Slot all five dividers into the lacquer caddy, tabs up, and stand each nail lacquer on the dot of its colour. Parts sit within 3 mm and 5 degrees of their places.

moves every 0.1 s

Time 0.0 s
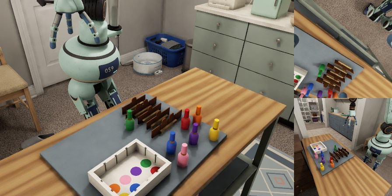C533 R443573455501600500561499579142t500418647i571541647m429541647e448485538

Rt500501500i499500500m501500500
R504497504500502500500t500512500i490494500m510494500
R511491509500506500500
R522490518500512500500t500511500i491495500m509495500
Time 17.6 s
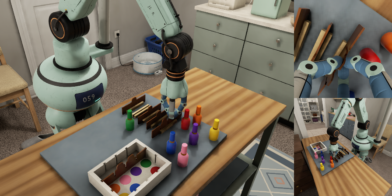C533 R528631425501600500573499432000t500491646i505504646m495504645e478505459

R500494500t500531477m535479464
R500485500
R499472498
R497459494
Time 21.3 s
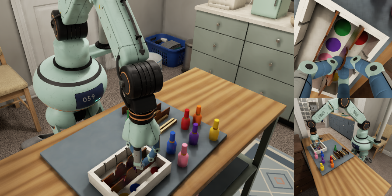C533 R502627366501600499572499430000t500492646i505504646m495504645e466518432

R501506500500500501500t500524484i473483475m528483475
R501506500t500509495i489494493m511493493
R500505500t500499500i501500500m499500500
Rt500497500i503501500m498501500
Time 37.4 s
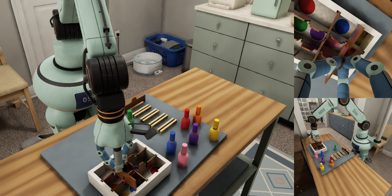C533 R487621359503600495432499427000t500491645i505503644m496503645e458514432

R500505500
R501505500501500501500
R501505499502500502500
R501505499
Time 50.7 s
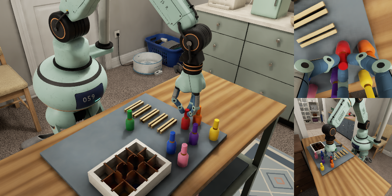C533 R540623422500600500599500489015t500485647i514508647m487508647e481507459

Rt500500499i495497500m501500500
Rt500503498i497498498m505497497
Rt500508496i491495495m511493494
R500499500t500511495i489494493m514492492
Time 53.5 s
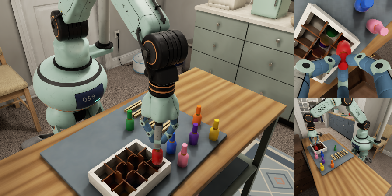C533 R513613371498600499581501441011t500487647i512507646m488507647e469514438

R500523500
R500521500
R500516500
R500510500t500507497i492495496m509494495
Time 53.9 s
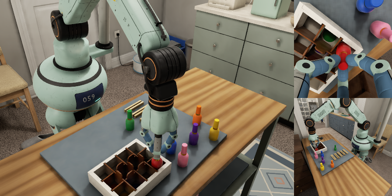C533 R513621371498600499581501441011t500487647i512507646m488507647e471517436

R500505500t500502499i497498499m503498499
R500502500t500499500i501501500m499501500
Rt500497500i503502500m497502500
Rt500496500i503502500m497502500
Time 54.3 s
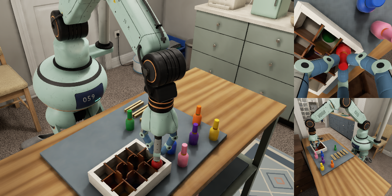C533 R513622371498600499581501441016t500485647i514508647m486508647e471518436

hold
Ri501500500
R500499500
R500492500
R501484502t500496500i504502500m496502499
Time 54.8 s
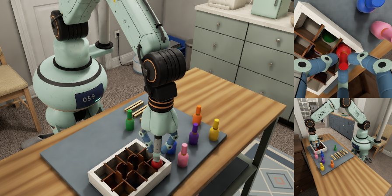C533 R513621371498600499581501441020t500482647i515508647m485509647e471517436

R508479508500499500500
R516480516500498500500
R526487526500497500500
R533496535501496500500
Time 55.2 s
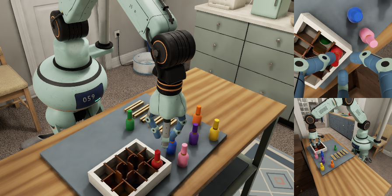C533 R518613376499600499582500443027t500478647i519510647m481511646e472513441

R538500538501495500500
R539501539501495499500
R537506539501496499500
R534511536500496499500
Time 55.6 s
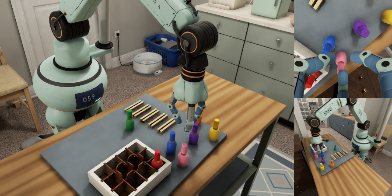C533 R536614394499600500586501449028t500478647i519511647m481511646e479513448

R526513526500497499500
R517512516501498499500
R508507508
hold
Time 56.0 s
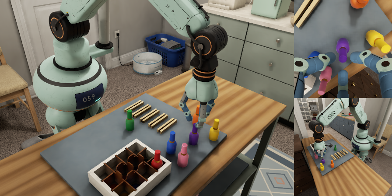C533 R544618403500600500588500452028t500478647i519511647m481511646e484515450

R500500500
hold
R500501499
R499504499
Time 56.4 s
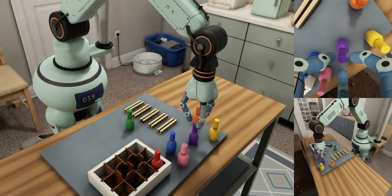C533 R544619403500600500588500452028t500478647i519511647m481511646e484515450

R499509499
R500511500
R500510500t500506500i495498500m504498500
R500507500
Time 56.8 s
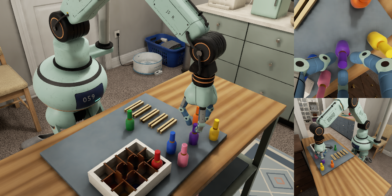C533 R544623402500600500588500452024t500481647i518510647m482510646e485517449

R499505500t500506500i495498500m504498500
Rt500506500i495497500m504498500
Rt500506500i495497500m504498500
Rt500506500i495497500m504498500
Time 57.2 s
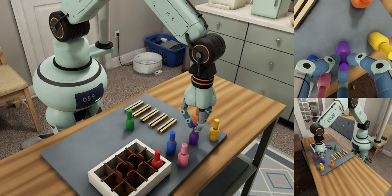C533 R544624402500600500588500452014t500487647i513508647m486508647e485517449

Rt500501499i499499499m502499500
Rt500506497i493495496m506496497
Rt500511494i487492492m512492493
R501499500t500515492i482490489m517490489
R500491500m516491490
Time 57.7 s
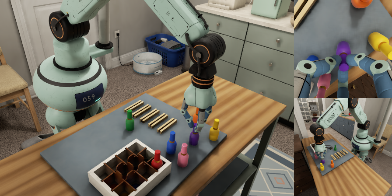C533 R544624402500600500588500452011t500489647i512507647m487507646e485517449

R499480500t500509495i488493493m511494494
R496466497
R491454493500502500500
R478453485500506500500t500510495i487492492m513493493
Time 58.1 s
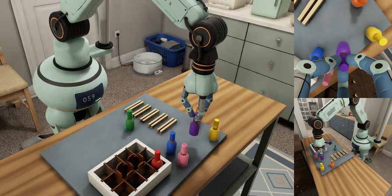C533 R542610401500600500587500451011t500489646i512507647m487507646e480511452

R465462476500509500500t500512494i485491491m514492492
R456476469500510500500t500513493i483490489m516491490
R452490467500511501500
R452498467500512501500i484490490
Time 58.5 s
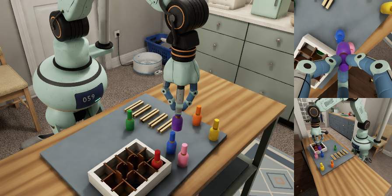C533 R524599389501600500579499439010t500489646i512507646m487507646e470505450

R451500466499513501500
R453501467499512501500t500511495i486492492m514493493
R457504470500510500500t500509496i487493493m512494494
R468512477500508500500i488493494m511495494
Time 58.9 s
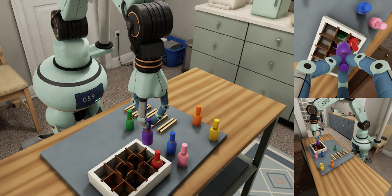C533 R503599375500600500567499426011t500489647i512507647m487507646e462504445

R480520486500505501500
R491521494499502501500i488493493
R498516498499501500500
R500508500
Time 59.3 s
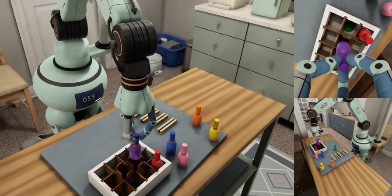C533 R498607371500600499563500423011t500489647i512507647m487508646e461507441

hold
hold
hold
R500503500
R500508500501500500500
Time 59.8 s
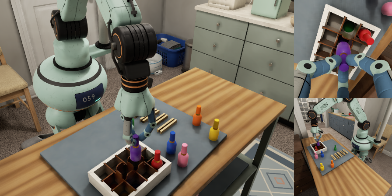C533 R498609371500600499563499422011t500489647i512507647m487508646e461507441

R500515500501500499500
R500521500
R500522499
R500521500
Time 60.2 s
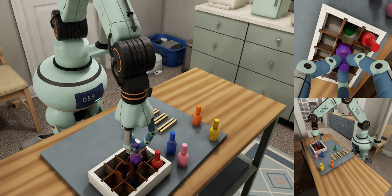C533 R498617371501600500563499422011t500489647i512507647m487508646e462510438

R500516500
R500510500t500507497i491495495m509495496
R500506500t500502499i497498499m503498499
R500503500t500499500i501501500m499501500
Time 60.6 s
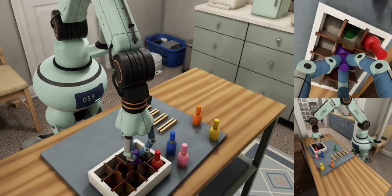C533 R498622371501600500563500422011t500488647i512507647m487508646e463512436

Rt500497500i503502500m497502500
Rt500496500i503502500m497502500
Rm497502500
Rt500496500m499500500
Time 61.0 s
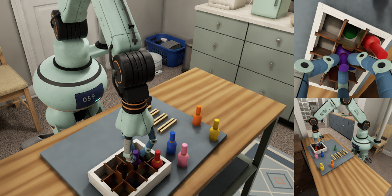C533 R498622371501600500563499422018t500485647i515509647m484509647e463512436

R500498500m501499500
R500491500
R502483502t500496500i504502500m498501500
R509476508500498500500m497502500
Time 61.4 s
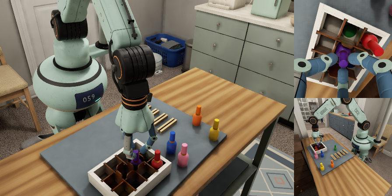C533 R498618371501600500563499422021t500481647i516510647m484509647e463511438

R519473516500497500500
R531482525500496501500
R540494532500495501500
R543508535501494500500
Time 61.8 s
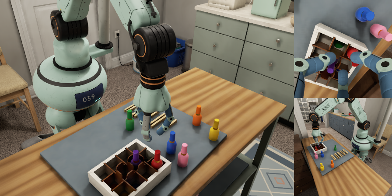C533 R511611381500600500568500426028t500478647i519511647m481511647e467507445

R540517532501494500500
R530518523500496500500
R519514515500498500500
R509508508
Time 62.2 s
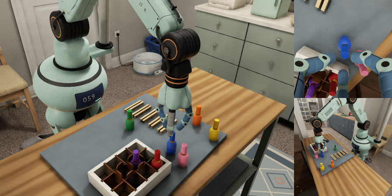C533 R525618392499600500572500431028t500478647i519511647m481511647e474510447

R502503502500499499500
hold
hold
R500505500
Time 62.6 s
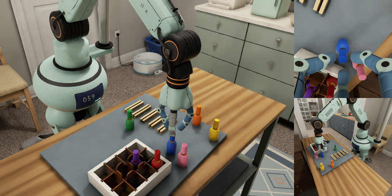C533 R525618393500600500573500432028t500478647i519511647m481511647e474510447

R500509500500501500500
R500510499
R500509499t500506500i495497500m504497500
R500507500
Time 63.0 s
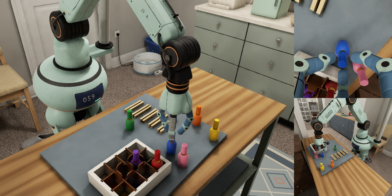C533 R525622392500600500572500431028t500479647i519511647m481511647e475512446

R500504500t500506500i494497500m504497500
R500502500t500506499i494496499m505498500
Rt500506499i494497499m505498500
Rt500506500i495497500m505498500
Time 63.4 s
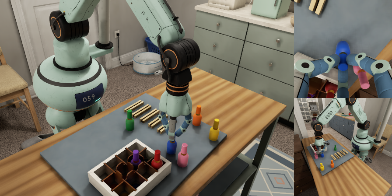C533 R525624392500600500572500431013t500487647i512507647m486508647e476512445

Rt500502499i496498498m503498498
Rt500507496i490494494m510494494
Rt500511493i484491490m515490490
R500499500t500513492i484490489m517490489
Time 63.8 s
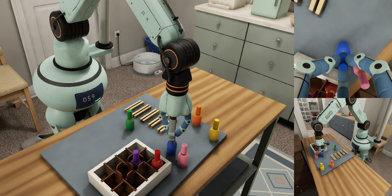C533 R525624392500600500572500431011t500488646i511507647m487508647e476512445

R500492500t500512493i484491490m516490490
R500482500
R499468499
R497457497500501500500
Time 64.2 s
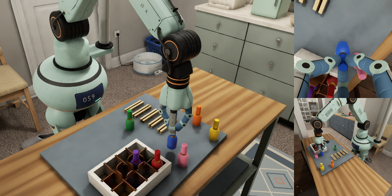C533 R525616392500600500572500431010t500488646i511506646m487507646e474509448

R491453488500503500500
R483456477500505501500
R475468466500507501500
R470482458500508500500
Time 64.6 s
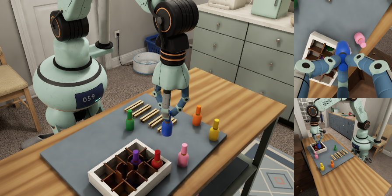C533 R520599385500600499568500427010t500488646i511506646m487507646e468505448

R467496454500509500500
R467508454499509500500
R470520458499509501500
R475526464499508501500
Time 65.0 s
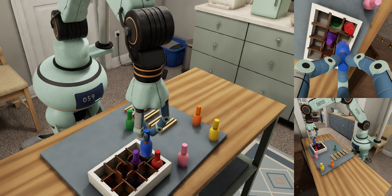C533 R504600364500600500557500418010t500488646i511506646m487507646e464512437

R483524475499505500500
R491516487499502500500
R497507496
hold
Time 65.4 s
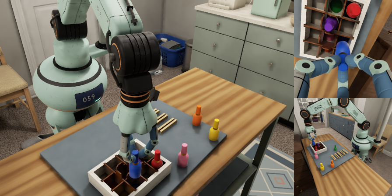C533 R499608356499600499553499415010t500488646i511506646m487507646e463517431

R500500500
hold
hold
R500503500500500499500
R500507500
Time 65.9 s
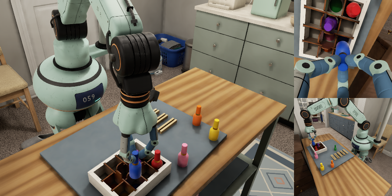C533 R499608356500600499553499415010t500488646i511506646m487507646e463517431

R500515500
R500521500499500499500
R500523500
R500521500
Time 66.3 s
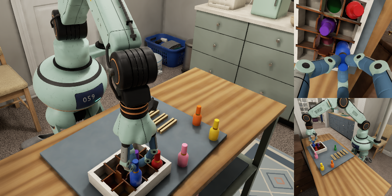C533 R499616356501600498553498415010t500488646i511506646m487507646e463519430

R500517500
R500510500t500509496i488493493m512493493
R500505500t500503499i496498498m504497498
R500503500t500499500i501501500m499500500
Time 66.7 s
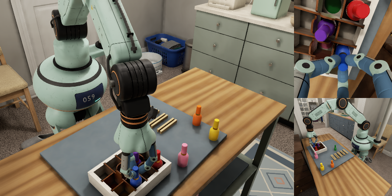C533 R499622356501600498553498415011t500487646i511506646m487507646e464521429

Rt500497500i503502500m497502500
hold
Rt500498500
hold
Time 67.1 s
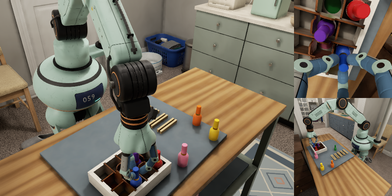C533 R499622356501600498553498415017t500485646i513508646m484509646e464521429

R500498500t500499500i502501500
R500489501t500498500
R503481503t500494500i505503500m497502500
R513478511500497500500
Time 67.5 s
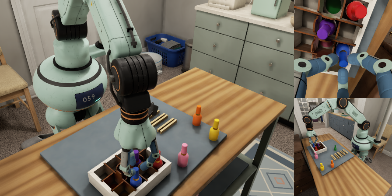C533 R499618357501600498553498415021t500482646i516509646m484509646e464519430

R524480520501494501500
R536488530501491501500
R546496537500490500500
R548500540501489500500
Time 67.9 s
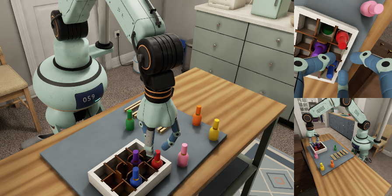C533 R514612369500600498562498422028t500478646i519511646m481511646e469515437

R549500540501488500500
R549500540501488500500
R548500540501489500500
R548500540500489500500
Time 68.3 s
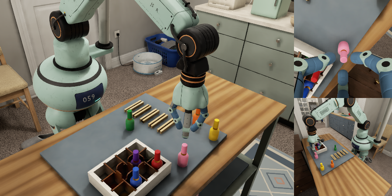C533 R536612386500600499575500434028t500478646i519511647m481511646e479516444

R547501540500489500500
R547506539501488500500
R545510537501489500500
R535514529501492499500
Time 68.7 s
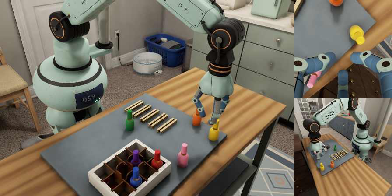C533 R556614403499600500586500448028t500478646i519511647m481511646e490521450

R522515518500495499500
R510509508
hold
hold
